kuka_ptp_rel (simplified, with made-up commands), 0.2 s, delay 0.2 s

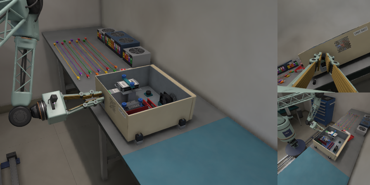R joints -57 73 139 -119 106 60, 603 355 898, 100 -1 -1, -1 -84 -54, 19. Torso joints 149. Base. Camera 282 -554 1512, 44 73 -52, 87 -49 5

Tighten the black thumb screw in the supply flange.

PTP_REL {A1 -0.15, A2 0.22, A3 -0.31, A4 0.46, A5 0.22, A6 -17.07}
